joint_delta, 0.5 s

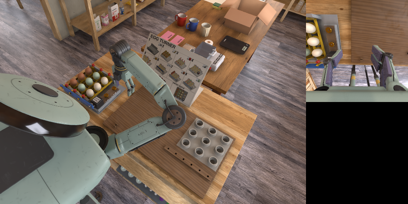R joints 31 109 -59 116 -58 107 83, 529 193 190, 0 1 -100, 21 -98 -1, 80. Torso joints 617. Base. Camera 144 -388 985, 44 41 -80, 73 -68 4

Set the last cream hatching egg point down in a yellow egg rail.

R538518490501509485462500 B500500500
